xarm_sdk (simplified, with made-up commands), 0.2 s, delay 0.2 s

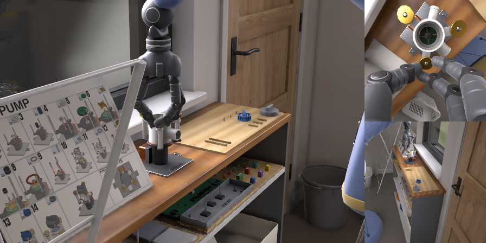R 605 254 1005, 0 0 -100, -77 -64 0, 2, tips 0 -17 175, 15 20 178, -15 -5 171. Camera -175 1274 1427, 54 -78 -32, -82 -57 0
arm.set_servo_cartesian([605.1, 253.9, 1004.7, 179.9, -0.1, -50.0])
arm.set_gripper_position(10)
arm.move_thumb(0.0, -16.9, 175.2)
arm.move_index(15.2, 20.1, 178.0)
arm.move_middle(-15.2, -5.1, 170.9)

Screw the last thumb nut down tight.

arm.set_servo_cartesian([606.7, 254.1, 1005.4, 179.7, -0.1, -72.9])
arm.set_gripper_position(0)
arm.move_thumb(0.0, 8.7, 161.3)
arm.move_index(15.2, -6.9, 165.9)
arm.move_middle(-15.2, -10.8, 167.4)
